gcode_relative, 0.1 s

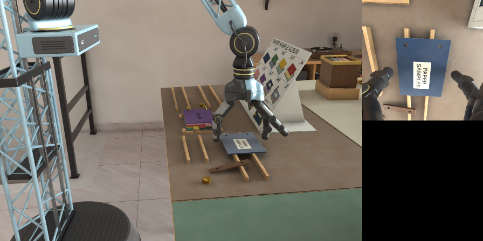R 702 -345 43, -1 -1 -100, 100 7 -1, 123, tips 0 -75 176, 30 125 157, 0 72 178, -30 123 158. Camera 526 -1330 448, -1 94 -34, 100 -1 -3

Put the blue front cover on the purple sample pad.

G91 G1 X-0.1 Y0.0 Z-5.7 A-0.2 B0.1 C0.0 S123.7
